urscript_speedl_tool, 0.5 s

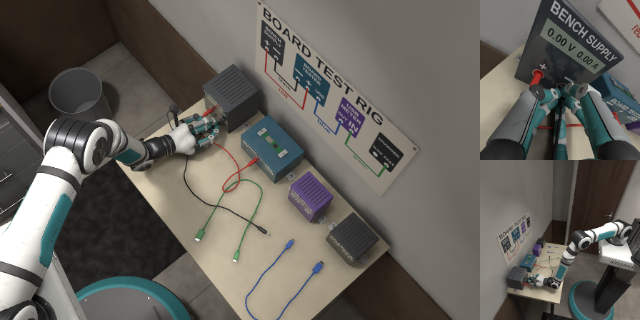R -90 1329 671, 80 31 52, 44 30 -85, 5, tips 0 -11 145, 14 -5 146, 7 9 145, -5 7 144, -9 -3 145. Base. Camera 1369, -1 92 39, 100 1 0

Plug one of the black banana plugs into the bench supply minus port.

speedl(in_tool([0.005, -0.005, 0.027, 0.00, 0.00, 0.00]), a=5)
rq_move(219)
set_thumb([0.000, 0.000, 0.000])
set_index([-0.002, 0.000, -0.002])
set_middle([-0.002, -0.002, -0.003])
set_ring([0.002, -0.003, -0.003])
set_little([0.003, 0.001, -0.005])
set_base([0.000, 0.000, 0.000])
